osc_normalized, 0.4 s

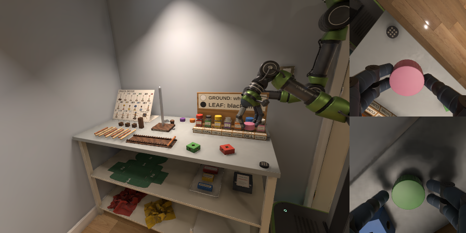R 519 -279 27, 0 0 -100, -85 53 0, 54, tips 0 -36 146, 12 35 147, -12 35 147. L 423 221 197, 0 0 -100, 74 67 0, 41, tips 0 29 145, 12 -29 147, -12 -29 147. Base. Camera 399 972 478, 45 -84 -31, -89 -45 -6

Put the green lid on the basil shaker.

[-0.003, 0.003, -0.011, 0.000, 0.000, 0.000, 0.57, 0.000, 0.032, 0.000, 0.000, -0.038, 0.001, 0.000, -0.038, 0.001, 0.000, 0.000, 0.000, 0.000, 0.000, 0.000, 0.59, 0.000, 0.000, 0.000, 0.000, 0.000, 0.000, 0.000, 0.000, 0.000, 0.000, 0.000, 0.000]
